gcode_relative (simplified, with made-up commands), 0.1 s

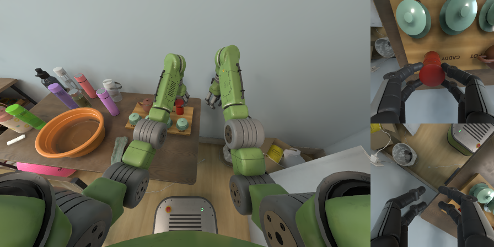R 610 -166 898, 0 0 -100, -54 84 0, 25, tips 19 -21 147, 18 20 146, -18 20 147, -18 -20 146. L 656 36 866, 13 -3 -99, 24 97 0, 33, tips 19 24 146, 18 -25 146, -18 -25 146, -18 25 146. Base. Head 0 53. Camera 109 -1 1389, 60 0 -80, 0 -100 0

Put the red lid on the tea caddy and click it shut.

T1 G91 G1 X0.0 Y0.0 Z0.0 A0.0 B0.0 C0.0 S24.9
T2 G91 G1 X-0.6 Y0.5 Z-3.5 A0.0 B-1.1 C0.1 S18.3
